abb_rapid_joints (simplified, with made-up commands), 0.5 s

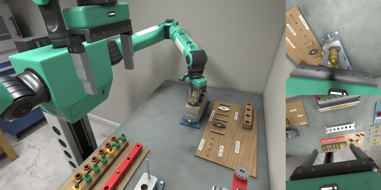R joints 144 40 -110 104 133 -97 59, 464 -187 474, 0 0 -100, 0 -100 0, 110. L joints 110 59 -117 115 95 -77 -73, 519 307 146, 0 0 -100, -80 59 0, 28. Torso joints 631. Base. Camera 674 -411 592, -47 73 -50, 87 49 -9
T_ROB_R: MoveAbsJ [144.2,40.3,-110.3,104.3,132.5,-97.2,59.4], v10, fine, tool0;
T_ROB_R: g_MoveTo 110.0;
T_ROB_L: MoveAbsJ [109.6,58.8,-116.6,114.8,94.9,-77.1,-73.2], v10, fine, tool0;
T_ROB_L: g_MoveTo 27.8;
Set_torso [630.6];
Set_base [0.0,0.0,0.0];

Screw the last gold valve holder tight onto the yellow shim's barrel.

T_ROB_L: MoveAbsJ [108.5,59.3,-115.2,115.1,94.3,-77.4,-134.8], v20, fine, tool0;
T_ROB_L: g_MoveTo 19.2;
Set_base [0.2,-0.2,0.0];
